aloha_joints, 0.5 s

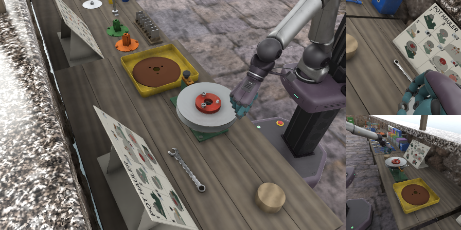R joints -10 17 20 96 0 31 -9, 518 266 948, 0 -1 -100, 80 60 0, 5, tips 18 32 106, 18 60 108, 7 45 63, -10 43 56, -22 42 50. Torso joints 536. Base. Camera 916 874 1674, -16 -66 -73, -98 22 1
[-0.171, 0.289, 0.350, 1.684, -0.004, 0.548, -0.165, 0.06, 0.018, 0.032, 0.106, 0.018, 0.060, 0.108, 0.007, 0.045, 0.063, -0.010, 0.043, 0.056, -0.022, 0.042, 0.050, 0.536, 0.000, 0.000, 0.000]

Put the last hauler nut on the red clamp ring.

[0.218, 0.383, 0.479, 1.603, 0.261, 0.662, -0.748, 0.00, 0.018, 0.038, 0.103, 0.019, 0.052, 0.104, 0.007, 0.045, 0.063, -0.011, 0.043, 0.056, -0.022, 0.042, 0.050, 0.536, 0.000, 0.000, 0.000]
